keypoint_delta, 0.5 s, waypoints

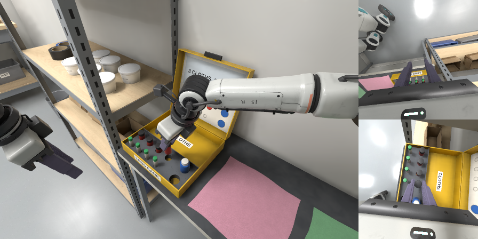R -39 442 382, -28 92 26, 67 0 74, 24. L -279 386 256, 18 97 19, -74 0 67, 43. Base. Head 3 41. Camera 550, 0 66 75, 100 0 0

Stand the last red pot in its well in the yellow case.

R502527501502498504495498497 L501500500 B500500500 E500500
